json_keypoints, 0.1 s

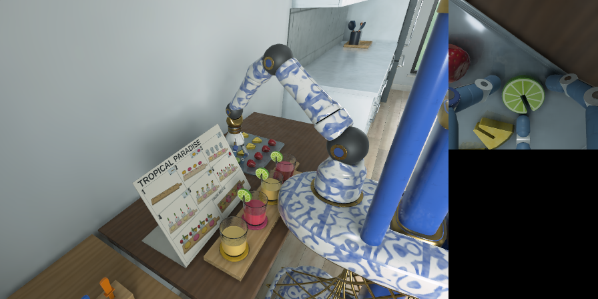R 531 -139 20, 1 0 -100, 100 6 1, 60, tips 0 -38 147, 33 19 147, -33 19 147. Base. Camera 2 724 691, 48 -71 -52, -84 -54 -4
{"arm": {"points": [530.4, -139.8, 139.7, 491.4, -141.8, 19.4, 571.1, -137.1, 19.9], "thumb": [0.0, -37.7, 146.6], "index": [33.2, 18.9, 146.6], "middle": [-32.8, 18.9, 146.5]}, "base": [0.0, 0.0, 0.000]}

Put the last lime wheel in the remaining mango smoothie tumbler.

{"arm": {"points": [530.5, -139.5, 137.6, 495.2, -141.4, 17.5, 566.6, -137.2, 17.7], "thumb": [0.0, -32.8, 146.6], "index": [29.4, 17.2, 146.5], "middle": [-29.3, 17.2, 146.2]}}
